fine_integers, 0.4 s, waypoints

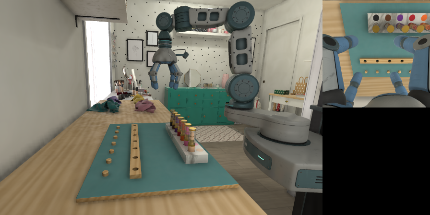R 493 -180 233, 0 0 -100, 54 84 0, 99, tips 0 -59 157, 59 0 158, 0 59 158, -59 0 157. Base. Camera 466 597 282, 5 -98 -20, -100 -5 2
49341,-17972,23270,-8869,-30110,29,9935,0,-5916,15731,5901,0,15756,0,5919,15760,-5919,0,15727,0,0,0

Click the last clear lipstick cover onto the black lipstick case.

done
